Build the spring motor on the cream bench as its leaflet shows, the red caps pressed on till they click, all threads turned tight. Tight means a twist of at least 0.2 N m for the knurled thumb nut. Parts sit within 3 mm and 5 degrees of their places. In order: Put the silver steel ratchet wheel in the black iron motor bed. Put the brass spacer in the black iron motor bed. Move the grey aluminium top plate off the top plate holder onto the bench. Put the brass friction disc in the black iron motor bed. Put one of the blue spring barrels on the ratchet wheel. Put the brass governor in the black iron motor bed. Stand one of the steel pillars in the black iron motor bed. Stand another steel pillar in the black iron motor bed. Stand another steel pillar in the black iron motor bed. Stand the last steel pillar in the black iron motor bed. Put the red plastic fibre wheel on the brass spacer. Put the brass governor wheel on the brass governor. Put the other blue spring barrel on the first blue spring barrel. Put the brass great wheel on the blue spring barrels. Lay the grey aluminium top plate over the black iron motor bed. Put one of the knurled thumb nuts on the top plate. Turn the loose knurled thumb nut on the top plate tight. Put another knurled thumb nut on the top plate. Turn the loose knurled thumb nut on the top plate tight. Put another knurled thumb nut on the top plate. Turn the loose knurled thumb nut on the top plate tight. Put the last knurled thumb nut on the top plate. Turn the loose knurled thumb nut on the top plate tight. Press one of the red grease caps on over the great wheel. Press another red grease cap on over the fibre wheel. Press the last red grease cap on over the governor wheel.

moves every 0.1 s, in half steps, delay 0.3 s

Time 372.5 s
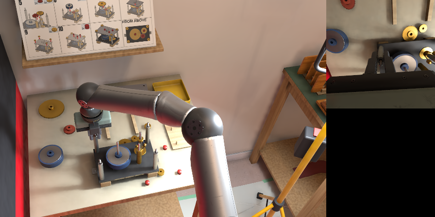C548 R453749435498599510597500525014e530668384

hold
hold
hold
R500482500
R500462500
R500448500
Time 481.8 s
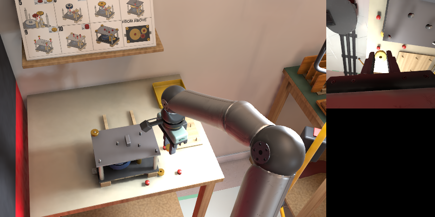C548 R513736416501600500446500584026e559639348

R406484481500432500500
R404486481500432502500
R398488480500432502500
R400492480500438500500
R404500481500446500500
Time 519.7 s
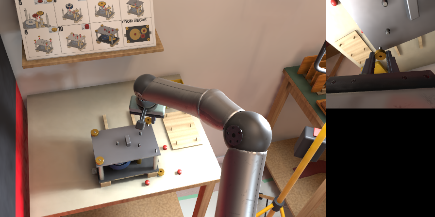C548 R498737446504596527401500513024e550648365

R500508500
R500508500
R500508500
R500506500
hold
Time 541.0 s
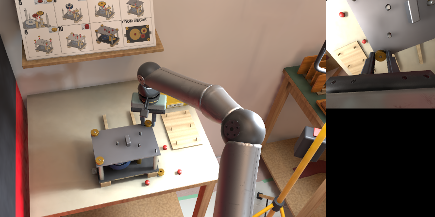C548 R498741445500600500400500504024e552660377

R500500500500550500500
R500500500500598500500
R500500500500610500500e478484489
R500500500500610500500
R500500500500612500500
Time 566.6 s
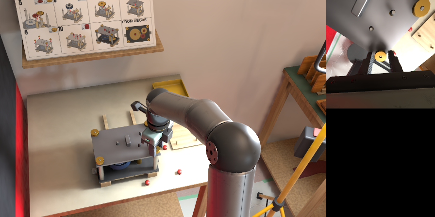C548 R505741418500600500554500584034e538636347

R500500500500388500500
R500500500500388500500e530508512
R500500500500388500500
R502500500500388500500
R500500500500396500466
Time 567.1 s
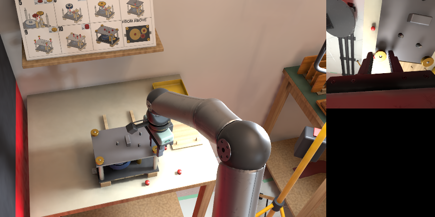C548 R505741418500600500442500581034e543637349

R500500500500436500500
hold
R500500500500498500500
hold
hold
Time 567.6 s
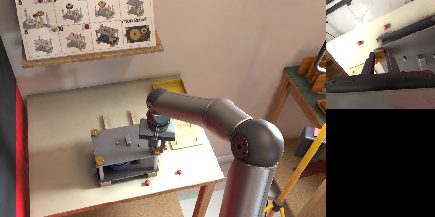C548 R505741418500600500400500503024e550639352

R500500500500548500500
R500500500500596500500
R500502500500612500500
R502502500500612500500
R500502500500612500500
R500502500500612500500
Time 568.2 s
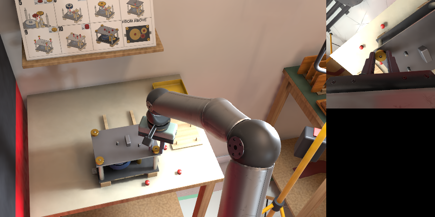C548 R505741418500600500407500537024e547638351

R500502500500612500500
R500502500500612500500
R500502500500612500500
R500502500500612500500
R500502500500612500500e487498495
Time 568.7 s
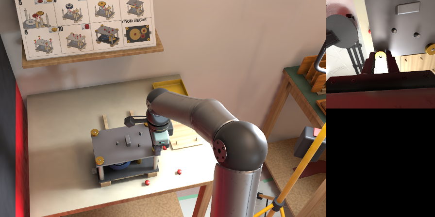C548 R505741418500600500489500599024e540636348

R500502500500612500500
R502502500500612500500
R500502500500612500500
R500502500500612500500
R500502500500612500500
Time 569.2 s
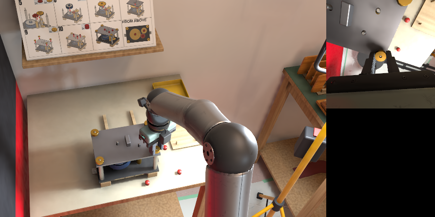C548 R505741418500600500577500564024e535636346

R502502500500612500500
R502502500500612500500
R502502500500612500500
R502502500500612500500
R502502500500612500500
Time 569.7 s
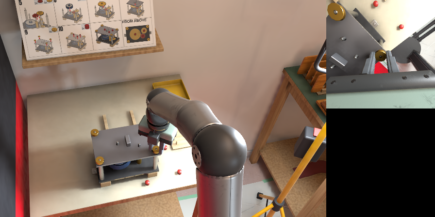C548 R505741418500600500588500453024e530635345

R502502500500612500500e491500496
R502502500500612500500
R502502500500612500500
R502502500500612498500
R502502500500604498510
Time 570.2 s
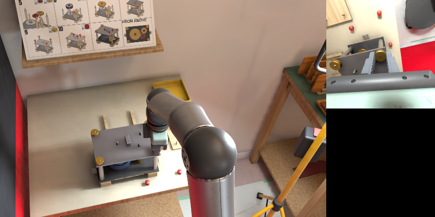C548 R505741418500600500511500401024e525635343

R502502500500564500500
R500502500500522500500
hold
R500500500500492500500
R500500500500450500500
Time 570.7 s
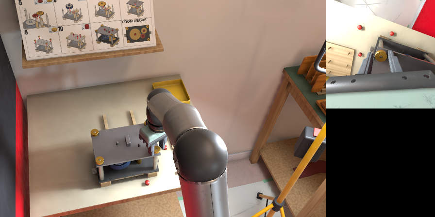C548 R506741418500600500420500440034e521636342

R500500500500408500500
R500500500500392500500
R500498500500388500500
R500498500500388500500
R500500500500388500500
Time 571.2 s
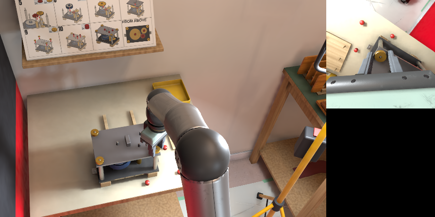C548 R505741418500600500437500422034e523636343

R500500500500388500500
R500500500500388500500
R500500500500388500500e523500507
R500500500500388500500
R500500500500388500500
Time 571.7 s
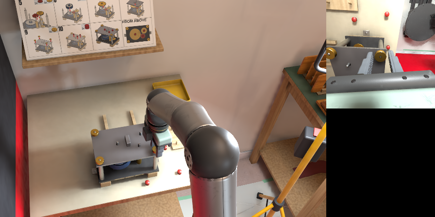C548 R505741418500600500549500413034e527635344

R498500500500388500500
R500500500500388500500
R502500500500388500500
R500500500500388498500
R500500500500388498500
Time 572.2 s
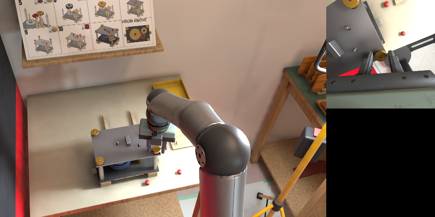C548 R505741418500600500600500502034e532635345

R500502500498388500500
R500502500498388500500e526504511
R500500500500388500500
R500498500500388500500
R498500500500388500500
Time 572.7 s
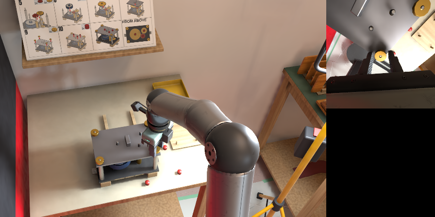C548 R505741418500600500545500589034e537636347

R500502500500390500500
R502500498500390500500
R500500500500388500500
R500500500500388500500
R500500500500396500466e532512512
